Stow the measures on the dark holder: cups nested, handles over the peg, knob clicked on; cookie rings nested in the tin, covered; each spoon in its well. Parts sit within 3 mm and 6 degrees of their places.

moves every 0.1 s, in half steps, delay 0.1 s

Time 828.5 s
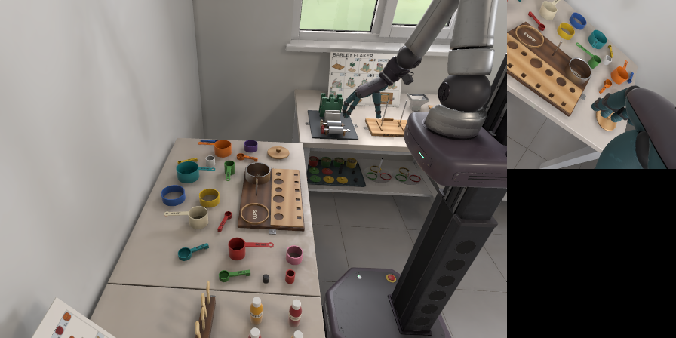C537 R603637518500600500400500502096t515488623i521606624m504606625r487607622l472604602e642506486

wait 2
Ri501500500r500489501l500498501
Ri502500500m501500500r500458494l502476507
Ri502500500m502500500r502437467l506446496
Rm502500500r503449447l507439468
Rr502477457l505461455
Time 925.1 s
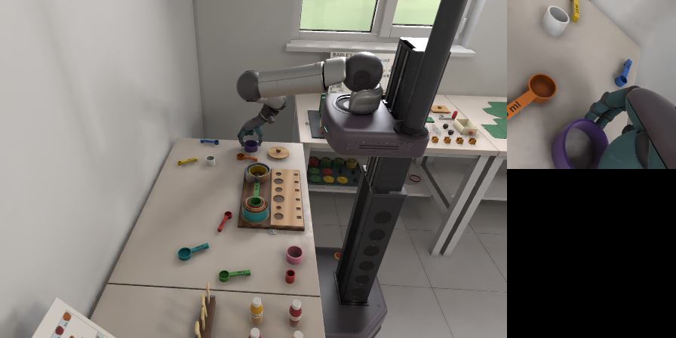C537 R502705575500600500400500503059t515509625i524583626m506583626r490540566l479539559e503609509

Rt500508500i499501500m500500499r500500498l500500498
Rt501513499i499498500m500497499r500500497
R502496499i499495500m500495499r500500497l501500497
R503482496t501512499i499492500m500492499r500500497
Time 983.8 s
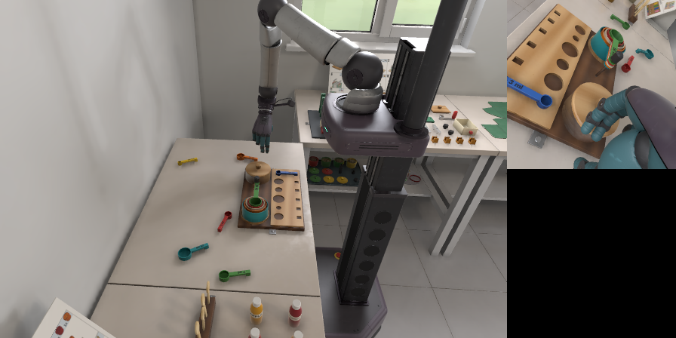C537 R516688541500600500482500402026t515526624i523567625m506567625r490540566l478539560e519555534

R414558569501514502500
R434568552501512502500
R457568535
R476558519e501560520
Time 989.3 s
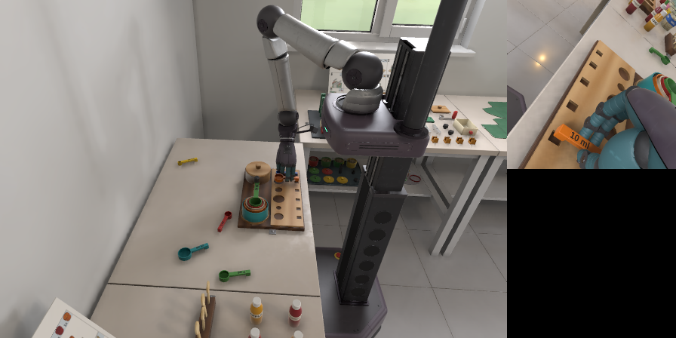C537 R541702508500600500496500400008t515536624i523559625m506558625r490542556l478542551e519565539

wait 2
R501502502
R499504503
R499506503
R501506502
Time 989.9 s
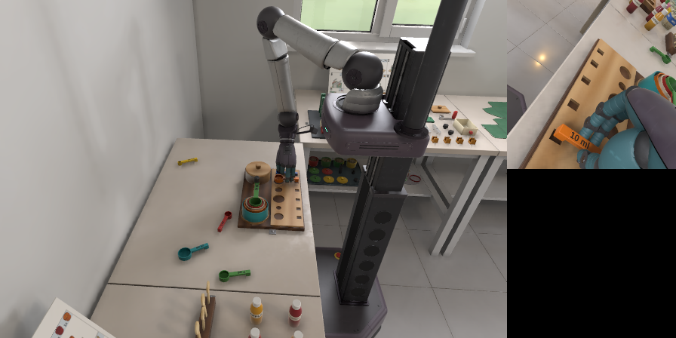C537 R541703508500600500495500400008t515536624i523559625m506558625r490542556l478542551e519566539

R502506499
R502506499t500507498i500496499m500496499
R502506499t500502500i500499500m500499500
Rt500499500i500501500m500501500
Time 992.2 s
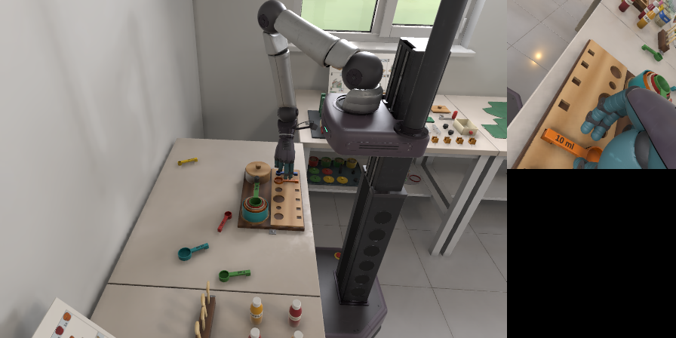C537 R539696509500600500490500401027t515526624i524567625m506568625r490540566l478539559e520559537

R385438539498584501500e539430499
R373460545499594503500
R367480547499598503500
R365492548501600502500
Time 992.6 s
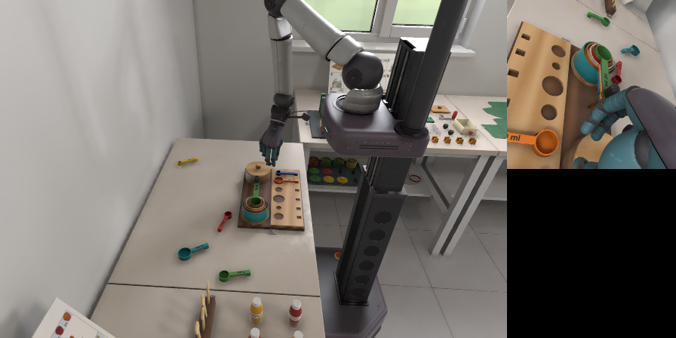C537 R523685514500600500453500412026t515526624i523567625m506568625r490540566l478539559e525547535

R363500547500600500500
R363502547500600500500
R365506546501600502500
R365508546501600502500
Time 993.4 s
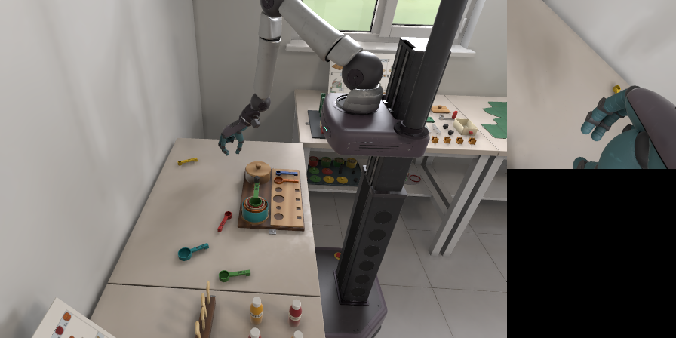C537 R481686529500600499400500496026t515526624i523567625m506568625r490540566l478539559e520548530

R366524546503602501500
R366528544503602501500
R367532543503600501500
R366536541503596501500
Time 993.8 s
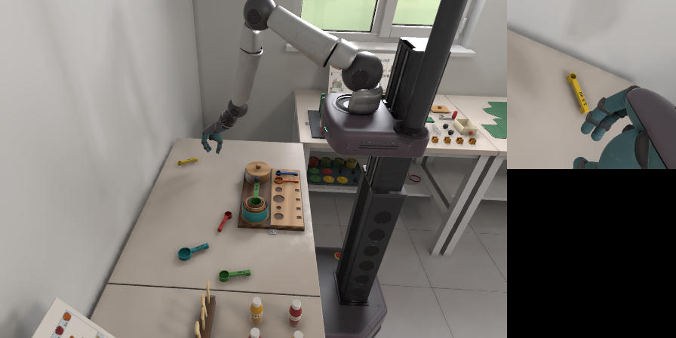C537 R461690537501600499412501548026t515526624i523567625m506568625r490540566l478539559e507554510

R374540533502586504500e454696275
R381542521502574504500
R408544507502554504500
R440544500503536501500
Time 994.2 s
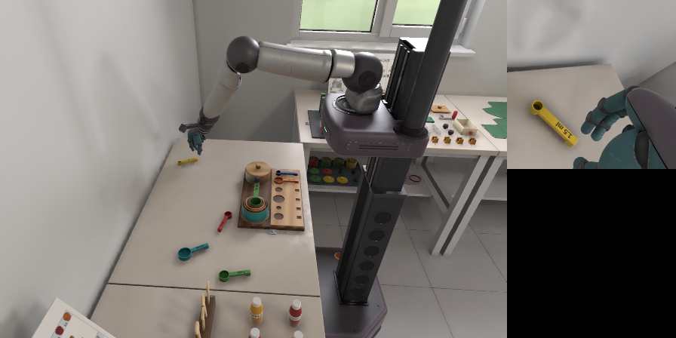C537 R442696545500600499444501583026t515526624i523567625m506568625r490540566l478539559e498578479

R470534497
R488522499
hold
hold
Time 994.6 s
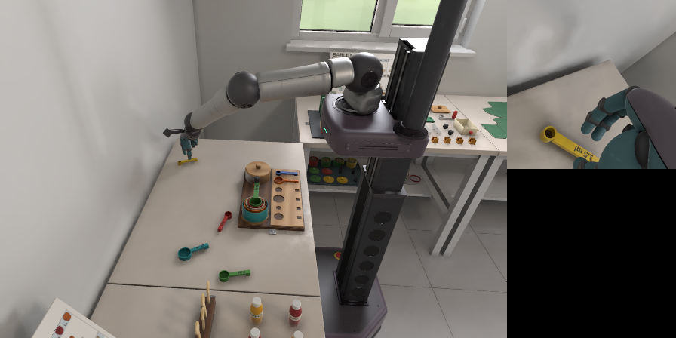C537 R434702544500600499458501591026t515526624i523567625m506568625r490540566l478539559e499597471

hold
hold
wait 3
R502498504
hold
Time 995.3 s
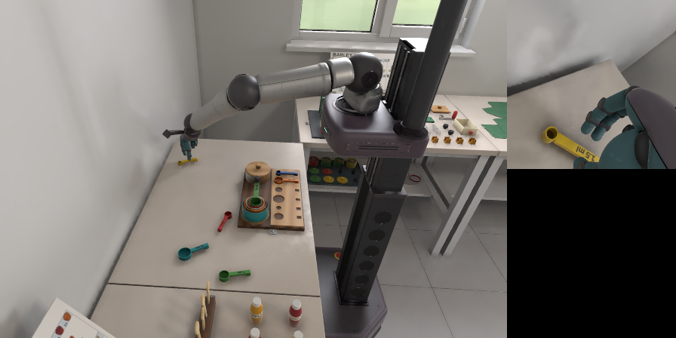C537 R434702545500600500458500591026t515526624i523567625m506568625r490540566l478539559e499598471

hold
hold
R503498501
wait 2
R503508501
R503516501502500499500t500505500i500496500m500495500
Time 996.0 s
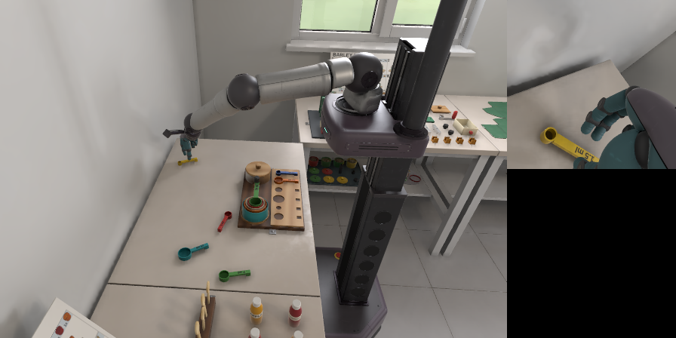C537 R434702545500600500458500591026t515526624i523567625m506568625r490540566l478539559e499598471

R503528501
R503532501t500502500i500499500m500499500
R503528501t500504499i500499500m500498499
R503520501t500499500i500501500m500499500
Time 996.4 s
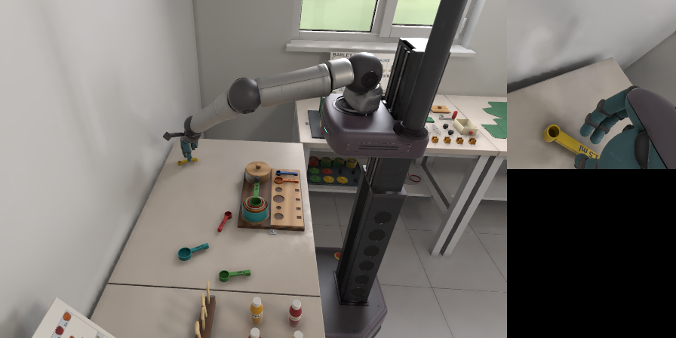C537 R434706545500600500458500591019t515530624i523564625m506563625r490540566l478539559e499601471

Rt500504499i500498500m500497499
Rt500507498i500496499m500496499r500500497l501501498
Rt501510497i500495499m500495498
Rt500501501i500497501m500497501r500500501l500500501
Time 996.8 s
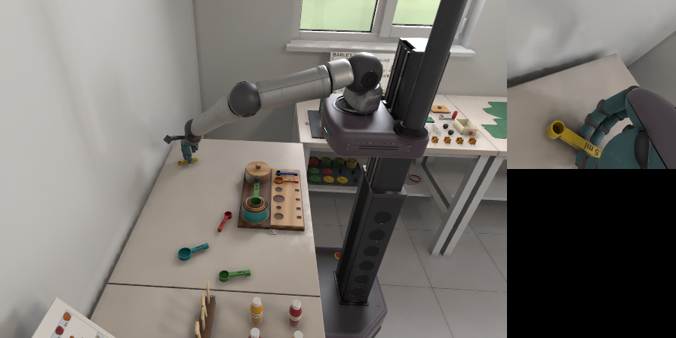C537 R434708545500600501458500591013t515534623i523562625m506561624r490540565l479539559e500604472

Rt499495502i500502501m500502501
Rt500499500i500500499m500500499r500500501l500500501
Rt501508497i499496498m500495498r500500497l501500497
R503496501t501512496i499494498m500493498l501500497
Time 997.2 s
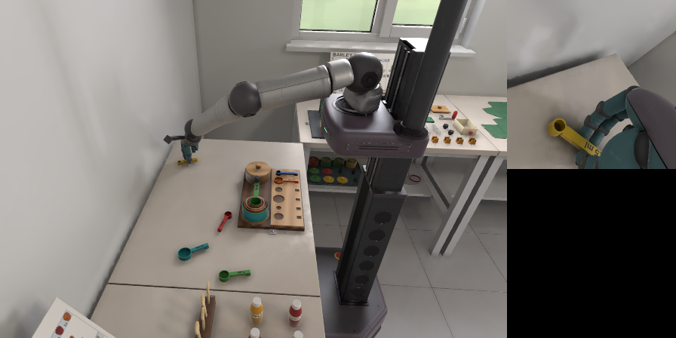C537 R434708545500600501458500591013t515533624i524562625m506561625r490540566l479539560e500604472

R505480497t501510498r500500497
R511460495500502500500t500509498r500500497l501500498
R525436483500504500500l501500498
R546420471500506500500r500500497l500500498
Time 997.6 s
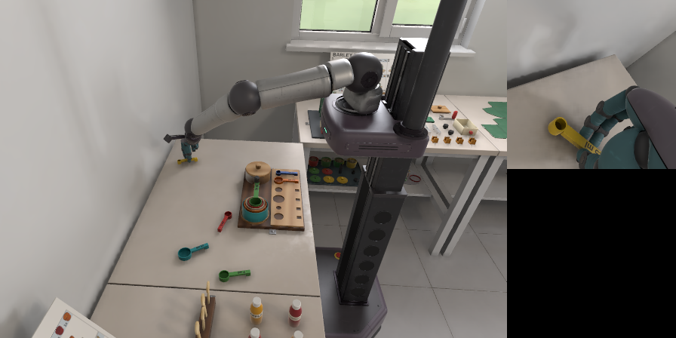C537 R434706545500600501458500591008t516536624i523560624m506558625r490540562l479539556e500602471

R567412451500510500500r500500497l500500498
R589412436500512500500
R604422427500514500500r500501498l500501498
R614432419500514500500
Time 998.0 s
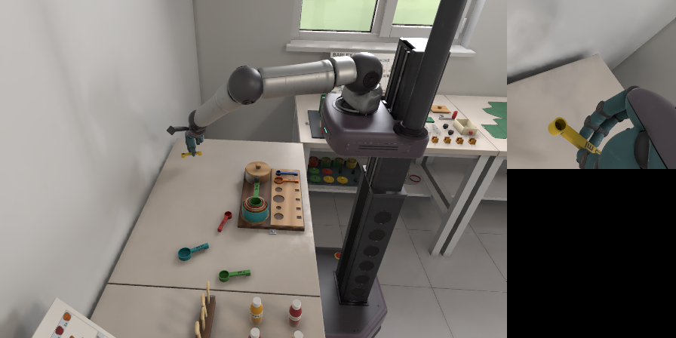C537 R442694539500600501462499593008t515536624i523560624m506558625r491540558l479539554e501587461

R620442417499514498500
R623450415499516498500i500496499r499501499l500501499
R625456414499516498500
R627462413499516498500
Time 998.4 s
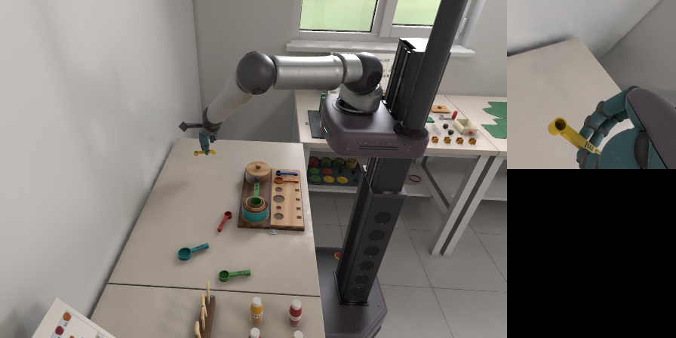C537 R459684526500600501469499595008t515536624i523560624m506558625r490541557l479540552e508574446

R629466412499516498500r500501499l500501499
R629470412500516500500
R629474412500518500500
R629478412500518500500
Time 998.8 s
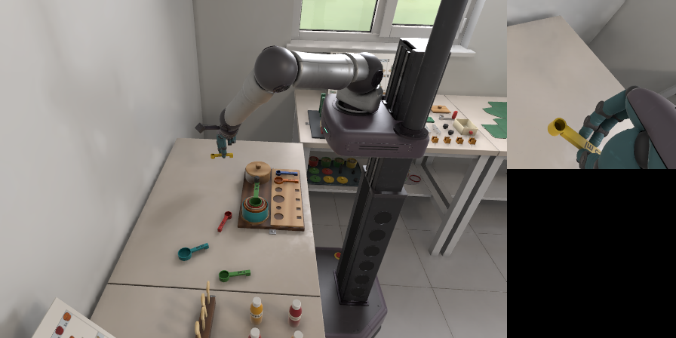C537 R478679513500600500477500597008t515536624i524559625m506558625r490542556l478542551e520566431

R629482412499518498500
R629486412499516498500
R627490413499516498500
R627492413500516500500
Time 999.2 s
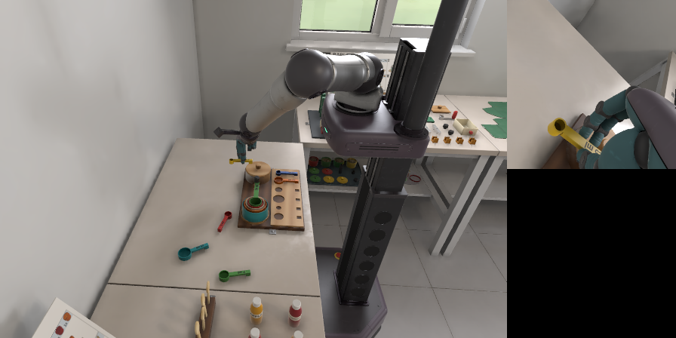C537 R497676499500600500486500599008t515536624i524559625m506558625r490542556l478542551e537564416

R629496412500518500500
R629504412500516500500
R624522417499516498500
R617546420499516498500
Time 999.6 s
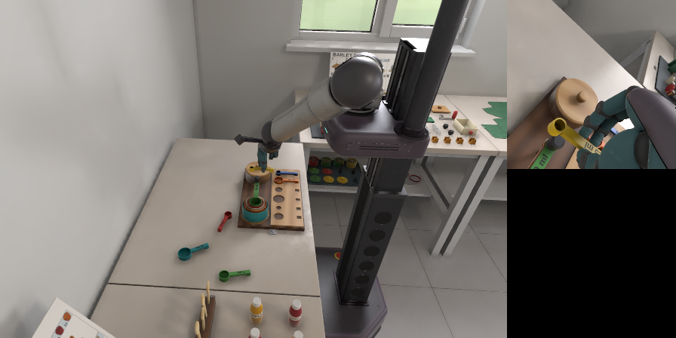C537 R516675485499600500495500600008t515536624i524559625m506558625r490542556l478542551e560564405

R604574431499514498500
R590596438500512500500
R569606455500508500500
R549606469499506498500e529584486
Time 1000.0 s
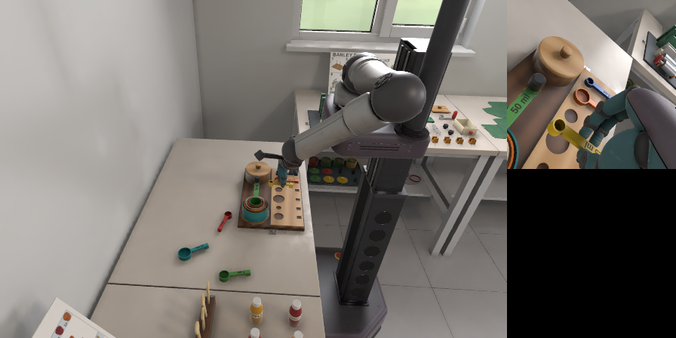C537 R533684473499600500502500600008t515536624i524559625m506558625r490542556l478542551e578570400

R528590484
R514572493
R505546497
hold
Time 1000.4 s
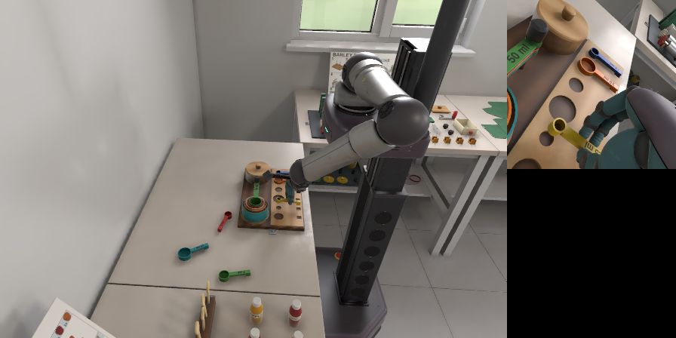C537 R539699469500600501505499600008t515536624i524559625m506558625r490542556l478542551e581582399

hold
hold
hold
hold
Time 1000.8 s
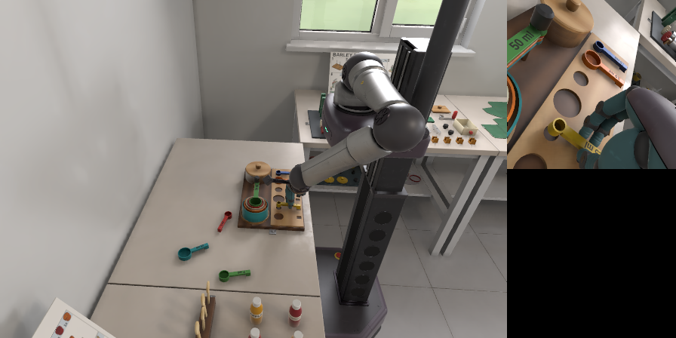C537 R539702469500600500505500600008t515536624i524559625m506558625r490542556l478542551e580584398

hold
hold
hold
R499500503t501509497m499494497r500501500
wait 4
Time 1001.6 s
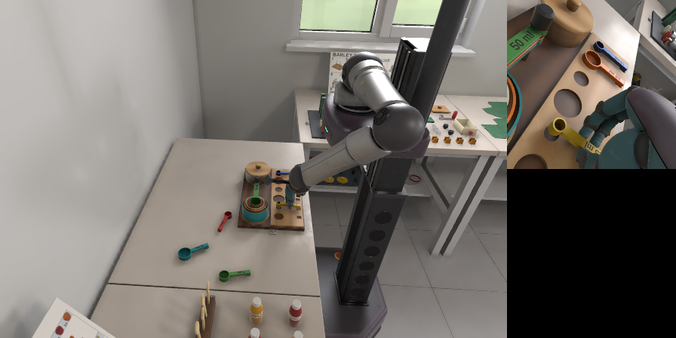C537 R539702469500600500505500600008t516536624i524560625m506558624r490543556l478542551e580584398

R503500501500490500500
R503502501500480500500
R503504501500480500500
R503506501
R501508502
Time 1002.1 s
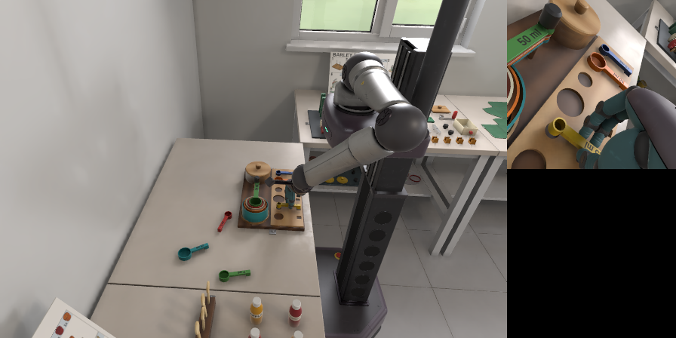C537 R539703469500600500497500600008t516536624i524560625m506558624r490543556l478542551e581584398

R501508502t500506498i499497499m500496498
Rt500502500i500499500m500499500
R501504502t500499500i500501500m500501500
Rt500497500i500503500m500503500
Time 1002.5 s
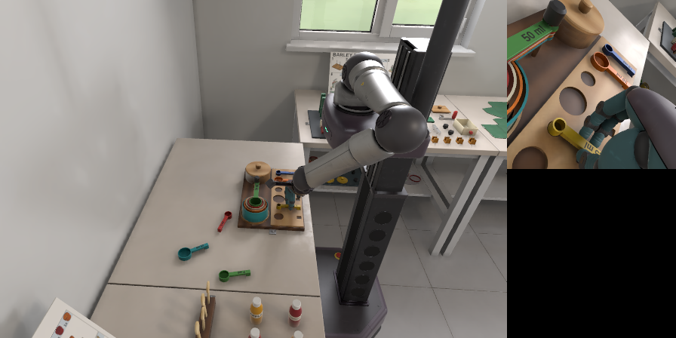C537 R539704469500600500495500600009t516535624i524560625m506558625r490543556l478542551e581585398

Rt500495500i500505500m500505500
Rt500493500i500506500m500507500r500500503l500498504
Rt500495500i500504500r500499504l500499503
Rr500498507l501498506
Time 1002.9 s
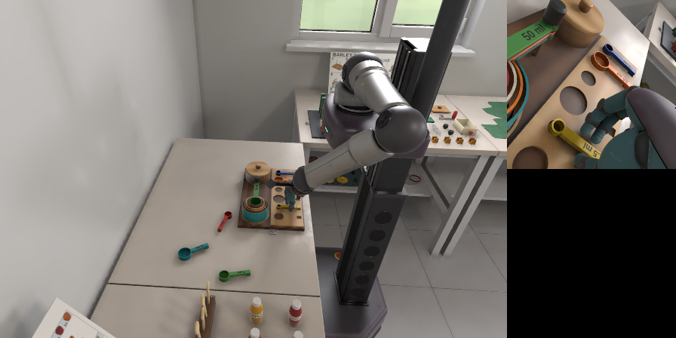C537 R539704469500600500495500600021t515529624i524565625m506564624r490543558l478541553e581586398

Ri500501501m500501501l500500503
Rr500500503l500500503
Rr500500502l500500502
Rr500500502
hold
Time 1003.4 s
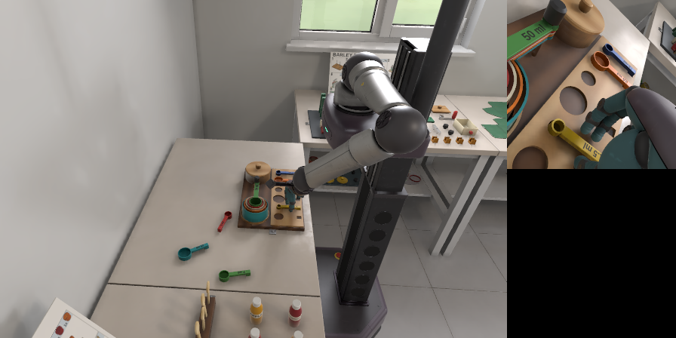C537 R539704469500600500495500600024t515528624i524567626m506566625r490541564l478540558e581586398

Rr500499501l501500501
Rr500499501
R499496503500498500500t500497501i500502500m500502500
R499480503l500499501
R496460500500496500500t500498500
R482434495498488501500
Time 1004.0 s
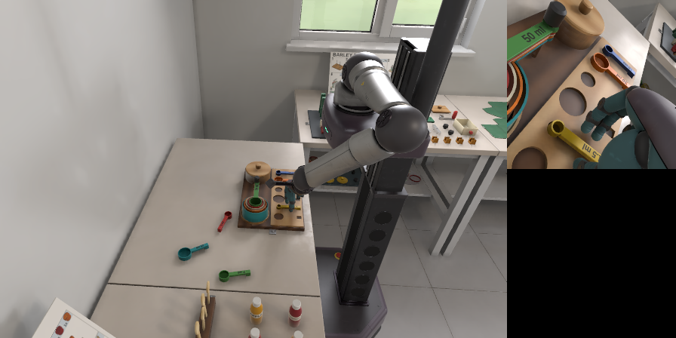C537 R539703469500600500495500600028t515525625i524569626m506568625r490540566l479539560e581585398

R462414490498478501500t500501500i500498500m500499500
R434408483500460500500
R408412476500446500500
R385428470500432500500
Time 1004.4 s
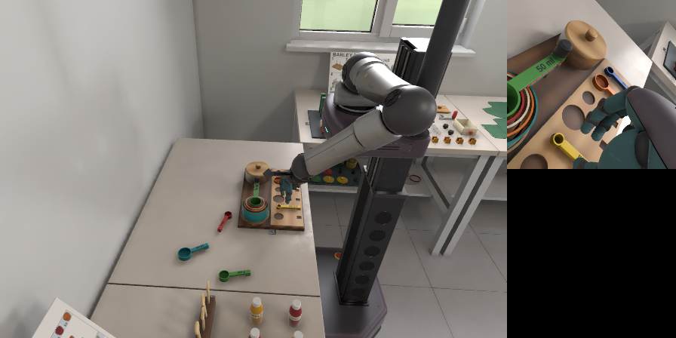C537 R533691467500600500482500598027t515526625i524567626m506567625r490540566l479539560e583575399

R369446464501424502500
R359468462501418502500
R354484460501416502500
R354500460499416503500
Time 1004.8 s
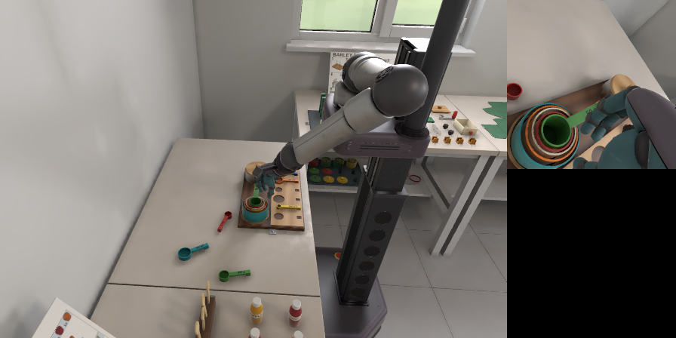C537 R514683461501600500446500584026t515526625i524567626m506567625r490540566l479539560e576565401

R354512460499416503500
R363538462498420501500
R377562467498428501500
R404582472498444501500
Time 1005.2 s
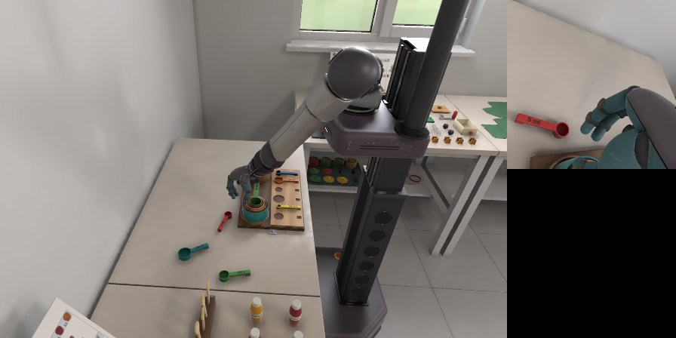C537 R492685456501600501415500553026t515526625i524567626m506567625r490540566l479539560e554560408

R432592480496460502500
R461584488498474501500
R481570494
R493544499
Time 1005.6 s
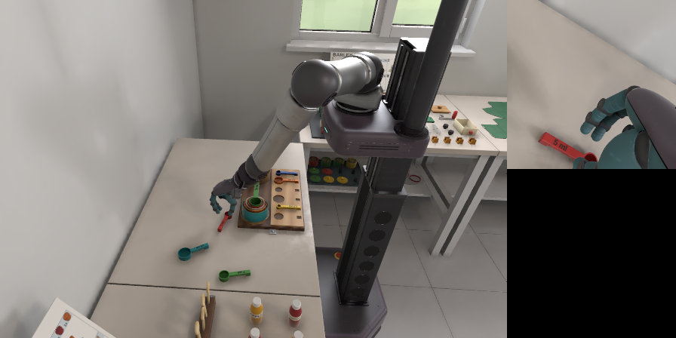C537 R481698452501600501406500534026t515526625i524567626m506567625r490540566l479539560e537568415

R498524501
hold
hold
hold
